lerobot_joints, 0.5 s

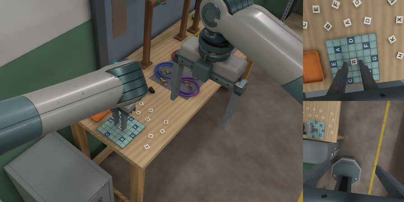R joints 109 22 -85 98 109 -100 78, 562 -57 487, 0 0 -100, 0 -100 0, 128. L joints 90 -20 133 78 80 47 126, 660 300 34, 0 0 -100, 0 -100 0, 32. Torso joints 830. Camera 121 -224 989, 56 39 -73, 62 -78 6
{"right_j1.pos": 109.0, "right_j2.pos": 22.4, "right_j3.pos": -84.6, "right_j4.pos": 97.7, "right_j5.pos": 109.2, "right_j6.pos": -99.8, "right_j7.pos": 77.9, "right_grip.pos": 100, "left_j1.pos": 89.5, "left_j2.pos": -20.1, "left_j3.pos": 133.4, "left_j4.pos": 78.0, "left_j5.pos": 79.7, "left_j6.pos": 47.3, "left_j7.pos": 126.0, "left_grip.pos": 25, "t1.pos": 829.8}

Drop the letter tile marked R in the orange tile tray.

{"right_j1.pos": 109.0, "right_j2.pos": 22.4, "right_j3.pos": -84.6, "right_j4.pos": 97.7, "right_j5.pos": 109.2, "right_j6.pos": -99.8, "right_j7.pos": 77.9, "right_grip.pos": 100, "left_j1.pos": 88.9, "left_j2.pos": -20.0, "left_j3.pos": 132.9, "left_j4.pos": 76.5, "left_j5.pos": 79.1, "left_j6.pos": 47.6, "left_j7.pos": 127.4, "left_grip.pos": 22, "t1.pos": 829.8}
